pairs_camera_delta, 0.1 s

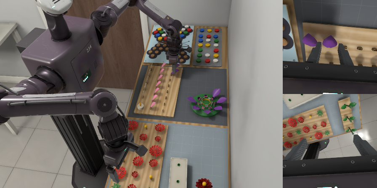R -58 232 907, 11 67 73, -40 70 -59, 110. L 202 -155 1647, 11 68 73, -22 73 -64, 39. Base. Camera 1191, -11 -67 -73

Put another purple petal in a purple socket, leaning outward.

R: position x=+0 y=+0 z=+0 rotation rx=+0.0 ry=+0.0 rz=+0.0 | L: position x=+2 y=+8 z=+9 rotation rx=+0.0 ry=+0.1 rz=+0.0 | base forward=+0 left=+0 turn_left=+0.0
